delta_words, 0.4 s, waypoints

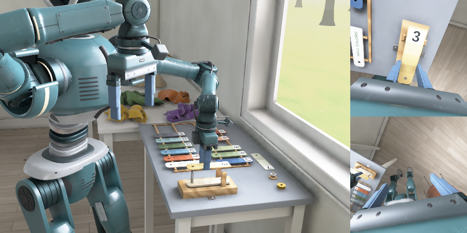R -86 256 796, 0 100 0, -53 0 -85, 110. L 113 563 1146, 0 100 0, 21 0 -98, 39. Base. Camera 668, 1 33 94, 100 -3 0

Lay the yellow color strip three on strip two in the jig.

R right 0 L left 1 down 4 away 1 close 6 B500500500
